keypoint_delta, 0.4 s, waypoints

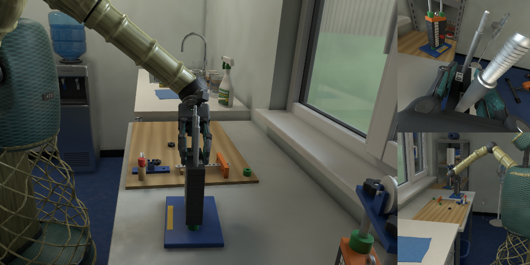R 4 292 645, 6 45 -89, -100 1 -6, 40. Base. Camera 494, 1 35 94, 100 -4 0

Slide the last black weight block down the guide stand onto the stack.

R500496500515499501485500499 B500500500
